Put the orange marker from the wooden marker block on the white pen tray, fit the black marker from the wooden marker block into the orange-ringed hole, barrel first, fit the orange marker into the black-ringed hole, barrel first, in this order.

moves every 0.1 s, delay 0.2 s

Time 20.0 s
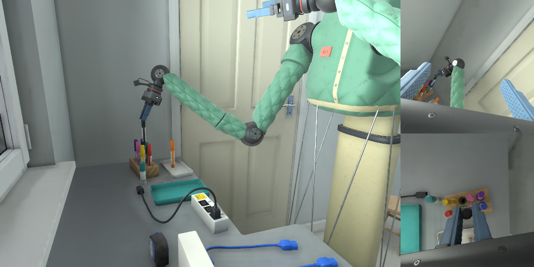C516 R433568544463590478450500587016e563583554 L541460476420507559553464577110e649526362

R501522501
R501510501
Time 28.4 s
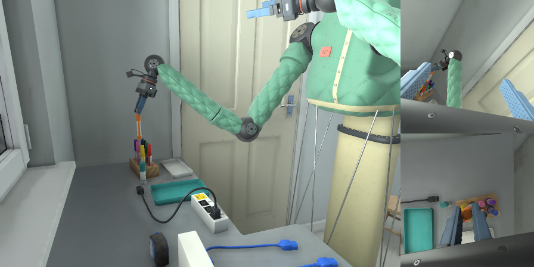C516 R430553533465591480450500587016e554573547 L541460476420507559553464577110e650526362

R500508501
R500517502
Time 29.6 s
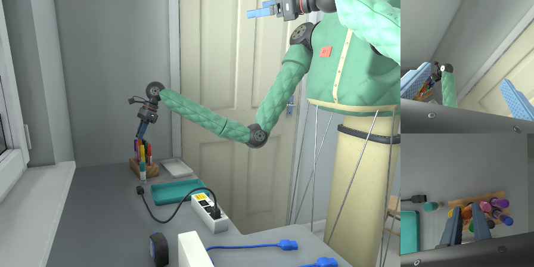C516 R430582533465591480450500587016e565582551 L541460475420507559553464577110e650526362

R500499502
R500500502
R501502502
R501504502
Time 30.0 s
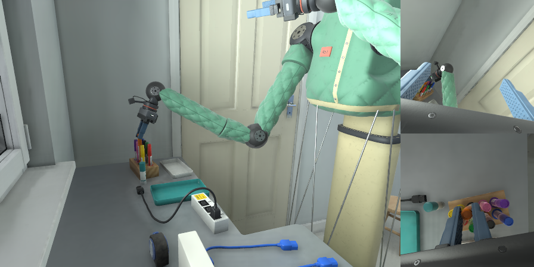C516 R430582533465591480450500587016e564582551 L541460475420507559553464577110e649526362

R501505501
R501504501
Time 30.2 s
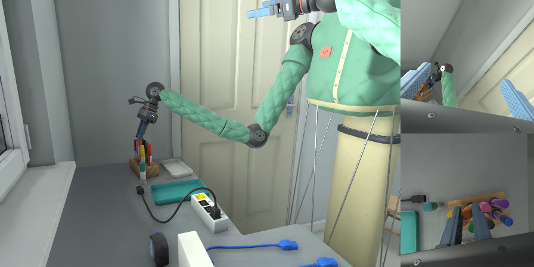C516 R430583533465591480450500587016e565583551 L541460475420507559553464577110e649526362

R501504501
R500504502
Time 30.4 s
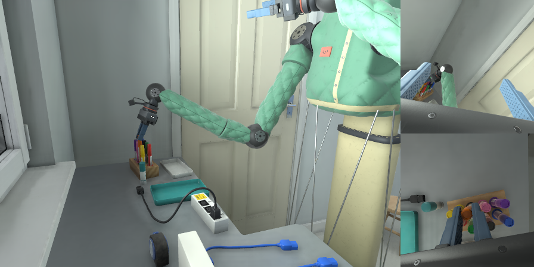C516 R430584533465591480450500587016e565583551 L541460475420507559553464577110e649526362

R500504502
R501504501
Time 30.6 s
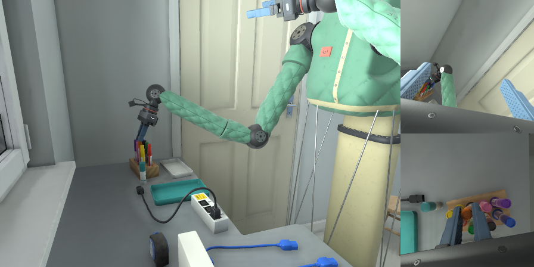C516 R430585533465591480450500587016e566583551 L541460475420507559553464577110e649526362

R501505501
R501505501
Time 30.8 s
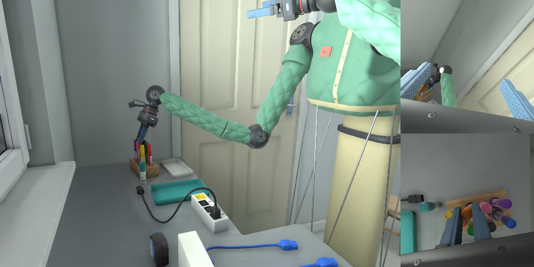C516 R430586533465591480450500587016e566583551 L541460475420507559553464577110e649526362

R501504502
R501504501
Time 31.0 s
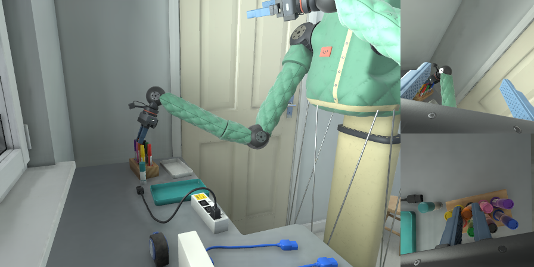C516 R430588533465591480450500587016e567584551 L541460475420507559553464577110e649526362

R500505501
R500505501
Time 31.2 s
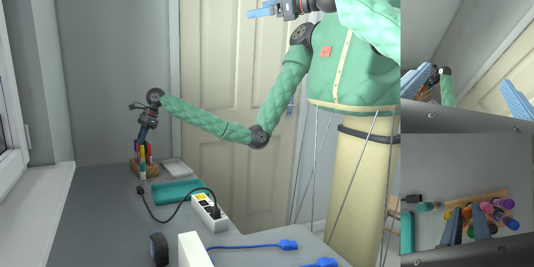C516 R430589533465591480450500587016e567584551 L541460475420507559553464577110e649526362

R501504501
R501504501
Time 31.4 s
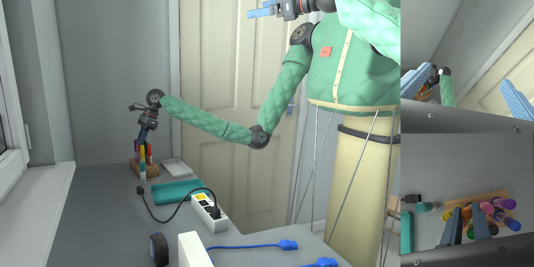C516 R430590533465591480450500587016e567584551 L541460475420507559553464577110e649526362

R501504501500500500510
R501503501500500500505
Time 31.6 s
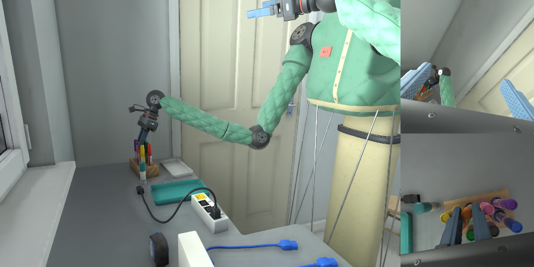C516 R430591533465591480450500587016e567584551 L541460475420507559553464577110e649526362

hold
hold
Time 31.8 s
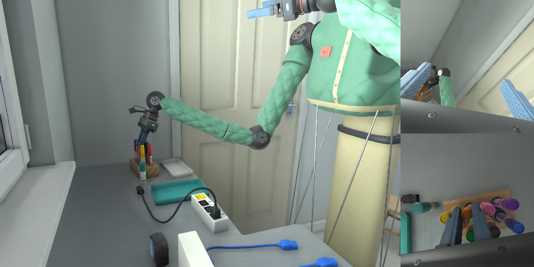C516 R430592533465591480450500587024e568585552 L541460475420507559553464577110e649526362

hold
hold
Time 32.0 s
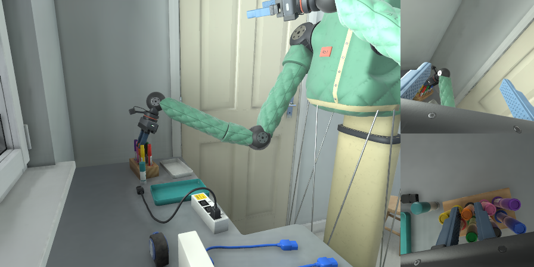C516 R430593533465591480450500587021e568585552 L541460475420507559553464577110e649526362

hold
hold
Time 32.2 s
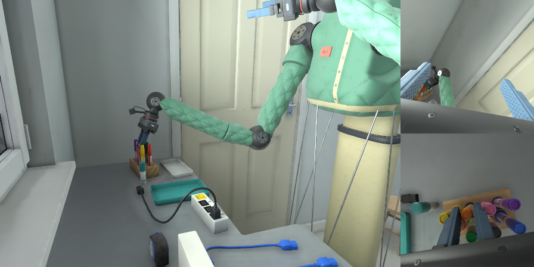C516 R430593533465591480450500587021e568585552 L541460475420507559553464577110e649526362

R500493502
R500486502e492496501
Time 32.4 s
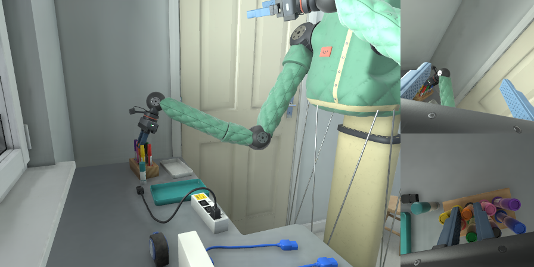C516 R430593533465591480450500587021e568585552 L541460475420507559553464577110e649526362

R500477501e489494500
R501471501e487491497
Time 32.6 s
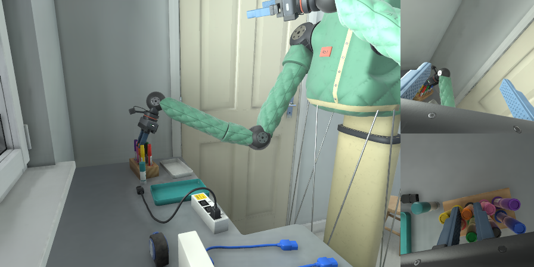C516 R430591533465591480450500587021e567584552 L541460475420507559553464577110e649526362

R501465502e485489495
R502461502500500500540e485488495
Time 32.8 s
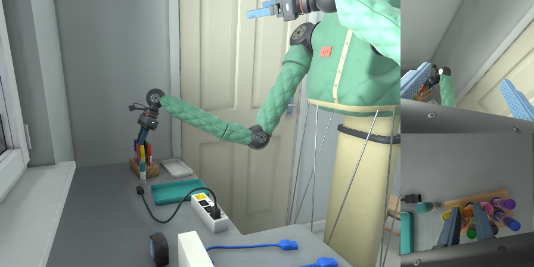C516 R430586533465591480450500587021e565583551 L541460475420507559553464577110e649526362

R509458504500500500540e488490495
R518457507500500500540e493494496
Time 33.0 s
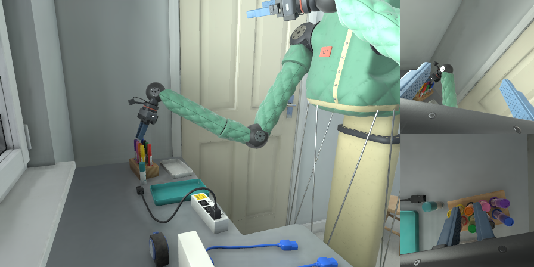C516 R430578533465591480450500587021e563581550 L541460475420507559553464577110e649526362

R530461510499500500540e502500496
R537470512500500500540e510505497
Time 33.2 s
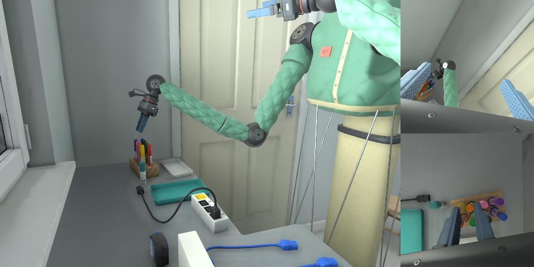C516 R432570534464591480450500587040e562580549 L541460475420507559553464577110e649526362

R534481511500500500540e511506498
R525489508500500499532e508504499
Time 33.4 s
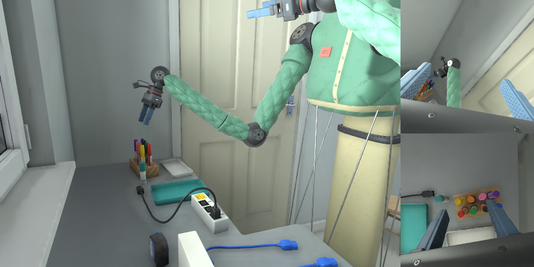C516 R439562536464591480450500587067e565582549 L541460475420507559553464577110e649526362

R513495504e503501500
R504499502
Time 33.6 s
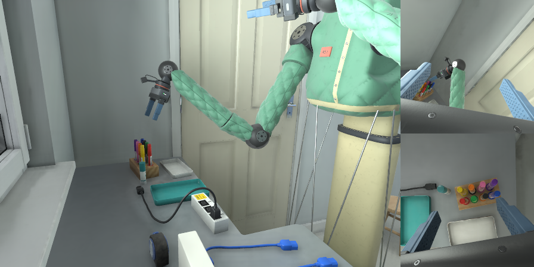C516 R446558538464591480450499587109e567583548 L541460475420507559553465577110e649526362

hold
hold
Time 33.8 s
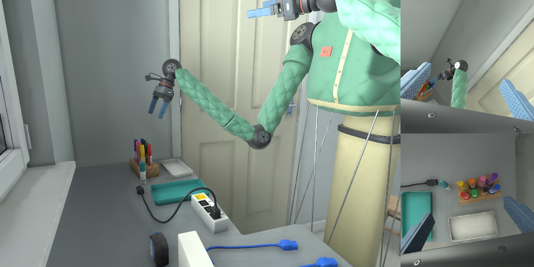C516 R448558538464591480450500587110e568583549 L541460475420507559553464577110e649526362

hold
hold
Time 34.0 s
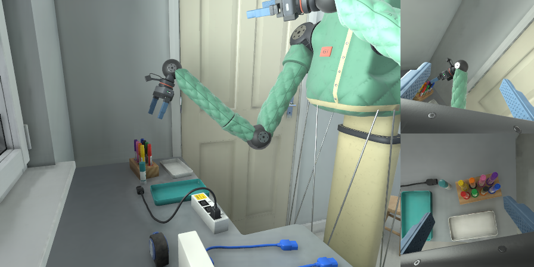C516 R448558538465591480450500587110e568583549 L541460475420507559553464577110e649526362

hold
hold
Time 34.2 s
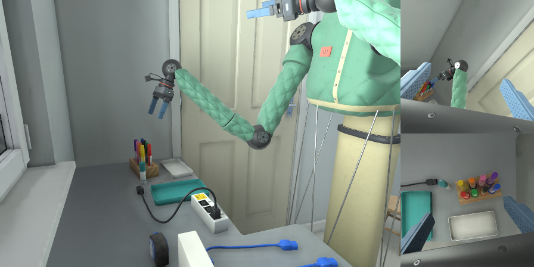C516 R448558538465591480450500587110e568583549 L541460475420507559553464577110e649526362

hold
hold
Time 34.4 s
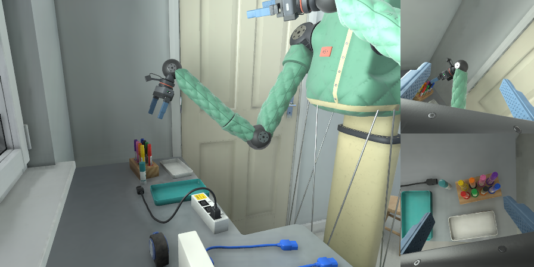C516 R448558538465591480450500587110e568583549 L541460475420507559553464577110e649526362

hold
hold
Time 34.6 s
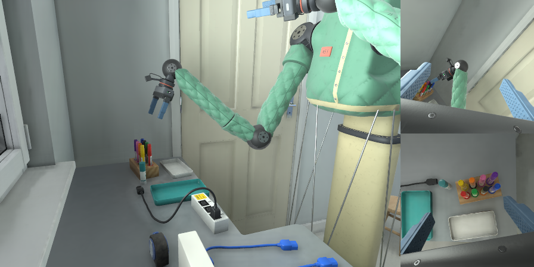C516 R448558538465591480450500587110e568583549 L541460475420507559553464577110e649526362

hold
hold
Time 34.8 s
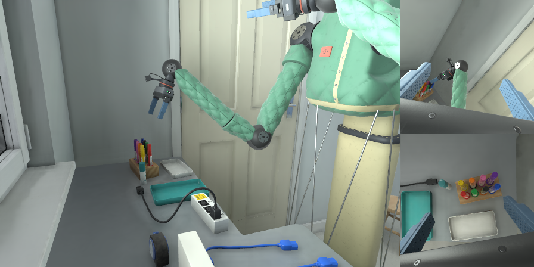C516 R448558538465591480450500587110e568583549 L541460475420507559553464577110e649526362

hold
hold
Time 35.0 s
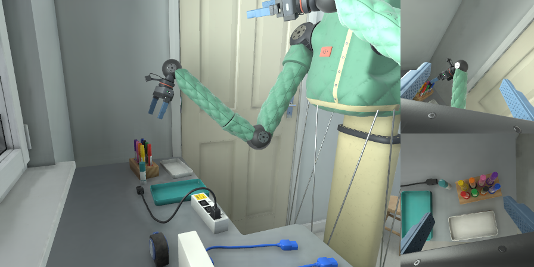C516 R448558538465591480450500587110e568583549 L541460475420507559553464577110e649526362

done
